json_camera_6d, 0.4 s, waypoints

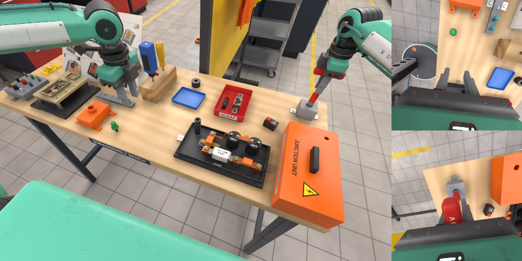R 430 -149 661, 0 64 77, -39 71 -59, 21. L -198 -99 570, 0 64 77, 39 -71 59, 34. Base. Camera 546, 0 -64 -77
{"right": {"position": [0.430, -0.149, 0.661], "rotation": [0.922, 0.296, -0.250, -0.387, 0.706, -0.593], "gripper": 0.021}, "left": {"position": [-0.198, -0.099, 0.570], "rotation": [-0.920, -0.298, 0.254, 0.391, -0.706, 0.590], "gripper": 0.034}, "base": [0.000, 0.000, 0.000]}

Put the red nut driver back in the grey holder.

{"right": {"position": [0.430, -0.147, 0.662], "rotation": [0.922, 0.296, -0.250, -0.387, 0.707, -0.592], "gripper": 0.000}, "left": {"position": [-0.197, -0.099, 0.570], "rotation": [-0.920, -0.298, 0.254, 0.391, -0.706, 0.590], "gripper": 0.034}, "base": [0.000, 0.000, 0.000]}
